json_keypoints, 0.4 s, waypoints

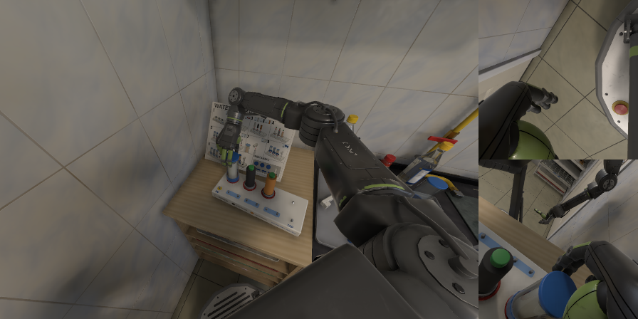R 521 -202 997, 0 0 -100, -66 75 0, 60, tips 14 9 125, 24 84 125, 7 84 126, -10 40 66, -21 39 60. L 28 257 487, -76 -24 -61, -38 -59 71, 96, tips 15 12 123, 21 -106 124, 4 -106 125, -13 -107 122, -28 -104 102. Base. Head -25 45. Camera 98 -34 1443, 64 -30 -71, -42 -91 0
{"right": {"points": [521.1, -201.6, 1116.7, 547.0, -231.6, 996.7, 494.5, -171.6, 996.8], "thumb": [14.4, 9.3, 124.7], "index": [24.2, 83.6, 125.2], "middle": [6.5, 84.4, 125.8], "ring": [-9.9, 39.9, 66.0], "little": [-20.9, 38.7, 59.7]}, "left": {"points": [119.2, 285.6, 559.3, 5.8, 222.9, 528.0, 50.4, 290.9, 445.3], "thumb": [15.0, 12.1, 123.1], "index": [21.1, -105.7, 124.2], "middle": [4.0, -106.2, 125.3], "ring": [-12.5, -106.9, 121.5], "little": [-28.1, -104.4, 102.2]}, "base": [0.0, 0.0, 0.000], "head": [-0.436, 0.785]}

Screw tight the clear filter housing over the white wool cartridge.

{"right": {"points": [520.7, -200.8, 1118.2, 549.7, -229.5, 998.6, 492.1, -174.9, 997.9], "thumb": [14.2, 9.1, 124.7], "index": [24.2, 83.4, 125.2], "middle": [6.5, 83.6, 125.8], "ring": [-9.9, 39.9, 65.8], "little": [-20.6, 38.7, 59.7]}, "left": {"points": [119.1, 285.5, 559.8, 5.7, 222.9, 528.3, 50.5, 291.0, 445.7]}, "base": [0.1, -0.1, 0.000], "head": [-0.434, 0.785]}
